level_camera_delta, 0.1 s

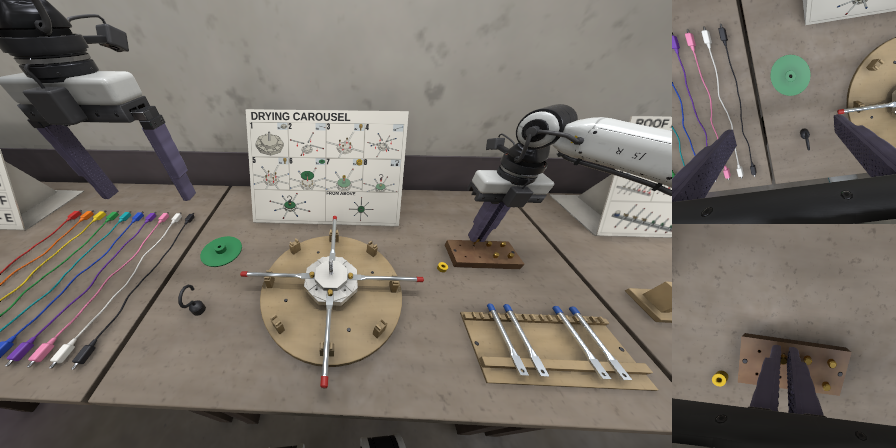R 348 395 382, 0 100 0, 100 0 -4, 9. L -321 218 316, 0 100 0, 100 0 -4, 128. Base. Camera 1226, 0 68 73, 100 0 0

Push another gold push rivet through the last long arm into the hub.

R500484500500500500491 B500500500
